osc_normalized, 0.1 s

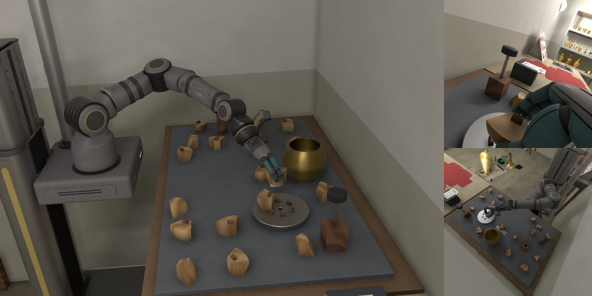R 590 -221 109, 47 -15 -87, 5 -98 20, 31, tips 13 16 104, 18 60 105, 3 59 105. Base. Camera 426 -1177 694, 2 89 -46, 100 -5 -5

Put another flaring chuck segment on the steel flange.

[-0.002, -0.005, -0.017, -0.002, 0.007, 0.007, 0.61, 0.000, 0.000, 0.000, 0.000, 0.000, 0.000, 0.000, 0.000, 0.000, 0.000, 0.000, 0.000]
